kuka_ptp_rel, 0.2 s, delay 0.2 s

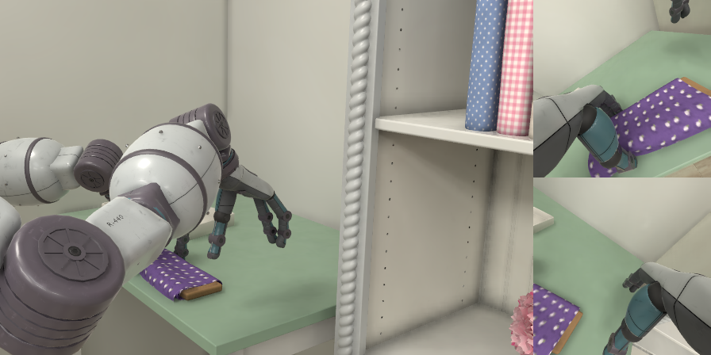R joints 69 34 -49 94 33 -78 42, 827 -160 120, 0 0 -100, 100 1 0, 119, tips 21 -14 152, 30 130 154, 5 130 154. L joints 62 31 -56 97 22 -76 55, 768 91 21, 0 0 -100, -100 -4 0, 86, tips 22 -5 153, 30 -111 155, 6 -111 155. Torso joints 507. Base. Camera 199 -1044 496, 59 78 -22, 80 -60 2

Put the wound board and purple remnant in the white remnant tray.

R: PTP_REL {A1 -0.02, A2 0.02, A3 0.01, A4 0.05, A5 0.00, A6 -0.01, A7 0.02}
L: PTP_REL {A1 0.60, A2 0.09, A3 0.47, A4 0.89, A5 0.62, A6 -1.29, A7 -0.25}
L: GRIP(70.3)
